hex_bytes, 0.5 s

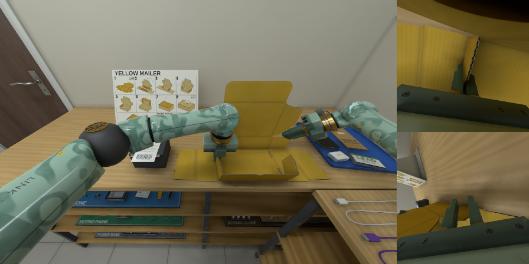R 379 356 446, -71 65 27, 67 74 1, 20. L 73 395 352, 0 99 16, 100 0 0, 3. Base. Head 0 37. Camera 412, 0 60 80, 100 0 0

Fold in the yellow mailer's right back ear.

5A07957EC7C57F67D7D1A7FD8087F6800800800FFF8017FF7FD800800
